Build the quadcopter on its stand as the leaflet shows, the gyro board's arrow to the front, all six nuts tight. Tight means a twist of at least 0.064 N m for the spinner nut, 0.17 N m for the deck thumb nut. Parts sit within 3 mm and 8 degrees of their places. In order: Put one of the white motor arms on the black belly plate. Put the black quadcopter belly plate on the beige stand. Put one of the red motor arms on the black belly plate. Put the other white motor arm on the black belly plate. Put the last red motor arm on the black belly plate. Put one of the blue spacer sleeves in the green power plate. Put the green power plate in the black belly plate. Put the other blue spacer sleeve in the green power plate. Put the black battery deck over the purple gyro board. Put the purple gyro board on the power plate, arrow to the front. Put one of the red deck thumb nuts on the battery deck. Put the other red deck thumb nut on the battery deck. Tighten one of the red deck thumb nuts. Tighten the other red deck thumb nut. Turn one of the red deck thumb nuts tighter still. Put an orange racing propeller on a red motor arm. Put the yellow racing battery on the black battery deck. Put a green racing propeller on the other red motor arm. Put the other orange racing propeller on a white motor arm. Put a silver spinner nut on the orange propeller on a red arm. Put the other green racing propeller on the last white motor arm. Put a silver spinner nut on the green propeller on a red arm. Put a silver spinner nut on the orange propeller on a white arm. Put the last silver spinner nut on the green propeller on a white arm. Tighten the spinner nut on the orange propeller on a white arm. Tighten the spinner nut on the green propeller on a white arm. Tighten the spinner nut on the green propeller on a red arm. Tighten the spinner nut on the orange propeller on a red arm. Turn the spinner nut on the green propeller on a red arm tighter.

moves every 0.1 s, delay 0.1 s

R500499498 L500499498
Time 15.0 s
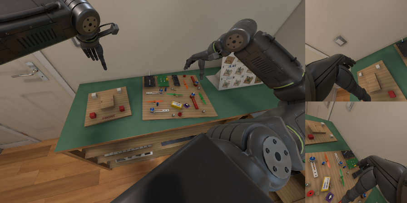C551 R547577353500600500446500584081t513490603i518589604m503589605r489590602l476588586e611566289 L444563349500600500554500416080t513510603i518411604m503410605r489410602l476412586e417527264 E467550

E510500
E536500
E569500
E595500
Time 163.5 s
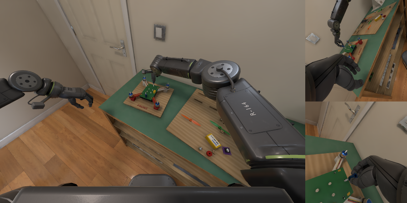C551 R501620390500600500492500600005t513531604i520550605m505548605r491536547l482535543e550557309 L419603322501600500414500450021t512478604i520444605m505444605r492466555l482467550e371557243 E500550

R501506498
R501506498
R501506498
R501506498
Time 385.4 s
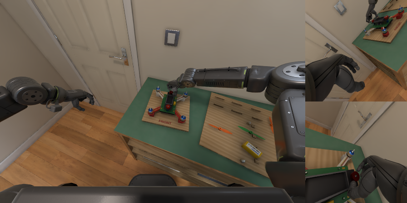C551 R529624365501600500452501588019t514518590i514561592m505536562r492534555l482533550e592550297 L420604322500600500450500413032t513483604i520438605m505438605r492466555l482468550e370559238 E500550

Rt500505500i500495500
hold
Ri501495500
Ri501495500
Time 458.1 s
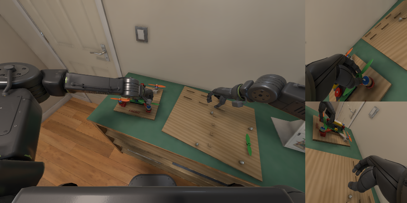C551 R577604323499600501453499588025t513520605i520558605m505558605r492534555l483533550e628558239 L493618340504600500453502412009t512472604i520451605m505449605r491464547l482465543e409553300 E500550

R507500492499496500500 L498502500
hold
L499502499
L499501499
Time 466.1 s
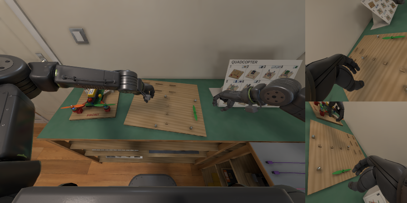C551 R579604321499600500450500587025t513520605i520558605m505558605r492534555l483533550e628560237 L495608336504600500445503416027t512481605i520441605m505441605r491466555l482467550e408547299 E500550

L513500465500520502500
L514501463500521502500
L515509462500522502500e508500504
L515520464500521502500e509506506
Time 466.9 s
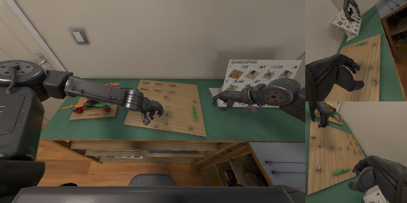C551 R579605322499600500450500587025t513520605i520558605m505558605r492534555l483533550e628560237 L503623316500600500417500445027t512481605i520441605m505441605r491466555l482467550e412554302 E500550

L499520498
hold
hold
hold
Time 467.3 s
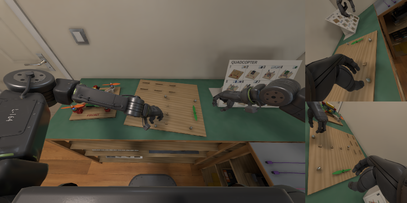C551 R579605321499600500450500587025t513520605i520558605m505558605r492534555l483533550e628560237 L503628316500600499417500445027t512481605i520441605m505441605r491466555l482467550e412558302 E500550

hold
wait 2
L500507498501500500500
L500515498
L501522498
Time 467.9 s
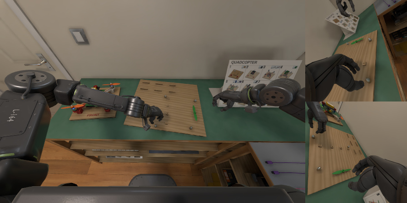C551 R579605322499600500450500587025t513520605i520558605m505558605r492534555l483533550e628560237 L503631316500600500417500445027t512481605i520441605m505441605r491466555l482467550e413560302 E500550

L500523499
L500521499
L499519498
L499516498
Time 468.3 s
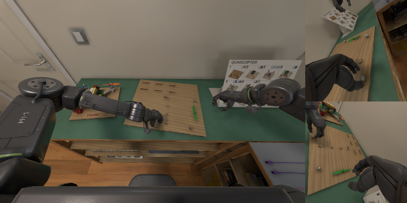C551 R579605321499600500450500587025t513520605i520558605m505558605r492534555l483533550e628560237 L504638316500600500417500445027t512481605i520441605m505441605r491466555l482467550e414566302 E500550

L499514499
L499510499
hold
hold
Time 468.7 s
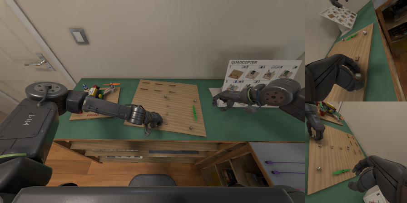C551 R579605321499600500450500587025t513520605i520558605m505558605r492534555l483533550e628560237 L504642316500600500417500445027t512481605i520441605m505441605r491466555l482467550e414570302 E500550

Lt500496500i500503500m500502500
Lt500494500i500505500m500504500
hold
Lt500494500i500505500m500504500
Lt500495500i500505500m500504500
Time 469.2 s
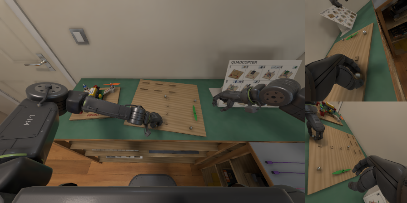C551 R579605322499600500450500587025t513520605i520558605m505558605r492534555l483533550e628560237 L504642316500600500417500445017t512475605i520446605m505445605r491466555l482467550e414570302 E500550

Lt500494500i500505500m500504500
Li500505500m500504500
Lt500499499i500501500m500502500
Lt501493498i499502499m500501499
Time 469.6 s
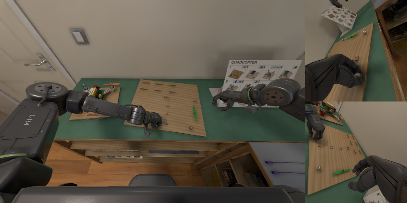C551 R579605322499600500450500587025t513520605i520558605m505558605r492534555l483533550e628560237 L504642316500600500417500445011t512473605i521450606m505448605r491466555l482467550e414570302 E500550

Lt501489496i499504498m500503498r500500498l500500498
Lt502485496i499506498m500505498
Lt501487496m500506498r500500498
Lt501488496r500500498l501500498
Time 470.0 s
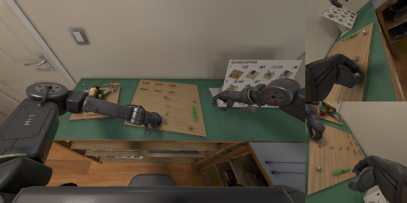C551 R579605322499600500450500587025t513520605i520558605m505558605r492534555l483533550e628560237 L504642316500600500417500445009t513470604i520450605m505448605r491466553l482467548e414570302 E500550

Lt501489496r500500498
Lt501493498i499504499m500505498r500500498l501500498
Lr500500498l500500498
R499499499500499500500t500502500i500499500m500498500 L499498499r500500498e502495502
R496500502499494499500t500506499 L499492499r500499498l500500498
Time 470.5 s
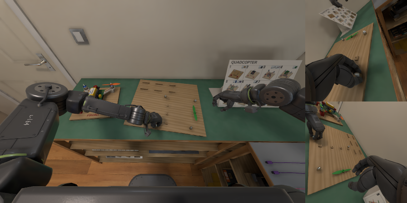C551 R579605322499600500450500587025t513520605i520558605m505558605r492534555l483533550e628560237 L504642316500600500417500445009t513471605i520450605m505448605r492466550l482467546e414569302 E500550

R492500507497488498500t500501500m500499500 L499485499
R486501514495478496500 L499478499
R481503519493470494500t500498500 L499472500
R478503522492465493500 L499460500t500492497r500499499l500499499
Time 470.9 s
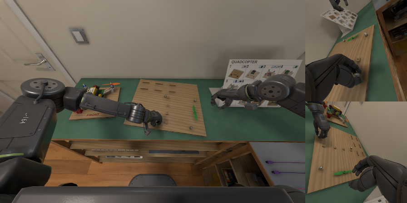C551 R576605325503600495436505576022t513522605i520557605m505557605r492534555l483533550e626554248 L503636316500600500417500445009t513471605i520450605m505448605r492465549l482467544e413564302 E500550

R477504523492462493500 L498449500
R476503523492461493500e472479563 L493442499e490455494
R476505523492461493500e467484563 L485442499t501491497r500499499l500499500e483454487
R476512522492461493500e461491562 L469450501500500500500t501490497i499505498m500506498e471462478
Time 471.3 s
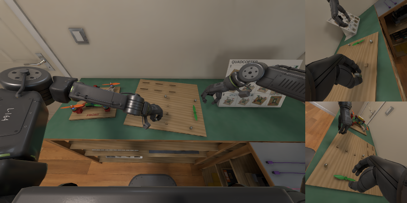C551 R569607333515598489410518539022t513522604i520557605m505557605r492534555l483533550e618547269 L502619316500600501417500445009t512471604i520450605m505448605r492464548l482466543e410550300 E500550

R477522521492463494500e459501558 L454463502500499500500t501488496m500506497e459474468
R481537516494471495500e464512547 L442478504500498500500l500499499e451486460
R487548510496481497500e472520534 L437488504e449495455
R493546504499491498500 L435494504499498500500e452503452
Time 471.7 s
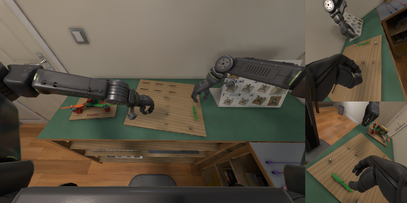C551 R563616340526596488404526498022t513522604i520557605m505557605r492534555l483533550e606550286 L487607317500600501417501444009t512471604i520451605m506448605r492464547l481465543e394543287 E500550

R498536501 L435496504e455507449
R500520499 L435497504500498501500e460510448
R501509498 L435498504500498501500
L434497504500498501500
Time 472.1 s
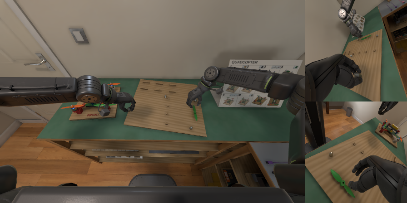C551 R562628341528595489404527493022t513522604i520557605m505557605r492534555l483533550e603554289 L465606319501600501419501442009t512471604i520451605m506448605r492464547l481465542e379547269 E500550

R500500499 L434498504499498501500
L434498505499498501500
L434498505500498501500
L436498504500498501500
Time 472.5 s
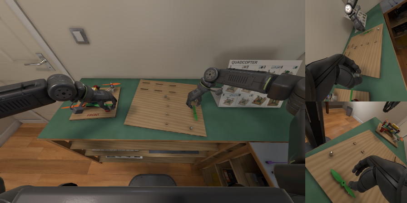C551 R562628341528595489404527493022t513522604i520557605m505557605r492534555l483533550e604554289 L439605321500600501420501440009t512471604i520451605m506448605r492464547l481465542e372553252 E500550

L439498504500498500500
L450498503
L463498502500498501500
L479499500
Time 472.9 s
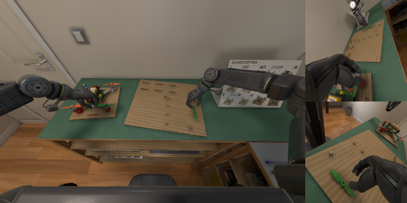C551 R562628341528595489404528493022t513522604i520557605m505557605r492534555l483533550e604554289 L422604323501600501421501438009t512471604i520451605m506448605r492464547l481465542e370557243 E500550

hold
hold
hold
hold
